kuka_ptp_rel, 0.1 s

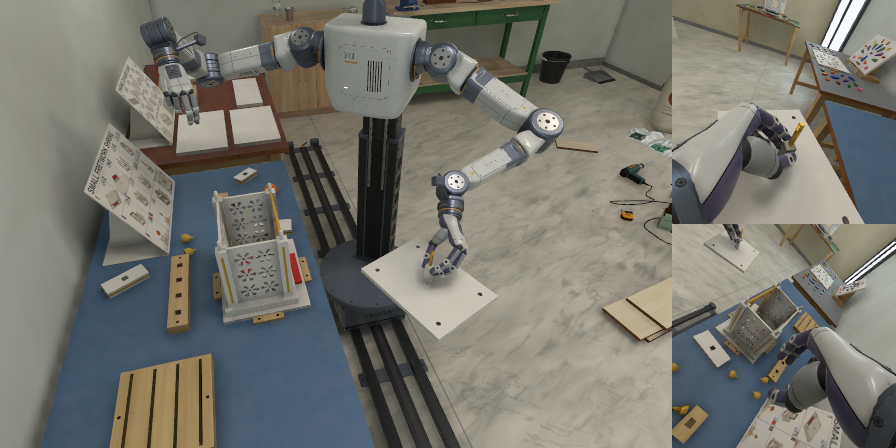R joints 52 67 -18 98 97 -94 -25, 500 -379 388, 0 0 -100, 64 77 0, 42, tips 15 18 124, 24 75 126, 6 75 125, -10 40 66, -22 40 59. L joints 33 66 -56 109 2 -50 145, 609 345 160, 67 -42 -61, -54 -84 0, 11, tips 16 -35 124, 21 -61 125, 4 -62 124, -13 -57 121, -27 -59 109. Torso joints 766. Base. Camera 1380 422 895, -72 -30 -63, -38 93 -1

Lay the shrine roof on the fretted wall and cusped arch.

R: PTP_REL {A1 -0.05, A2 -0.02, A3 -0.02, A4 -0.01, A5 -0.04, A6 0.04, A7 -0.03}
R: GRIP(42.1)
L: PTP_REL {A1 2.95, A2 0.70, A3 -0.33, A4 1.81, A5 3.45, A6 -1.26, A7 -2.38}
L: GRIP(0.0)
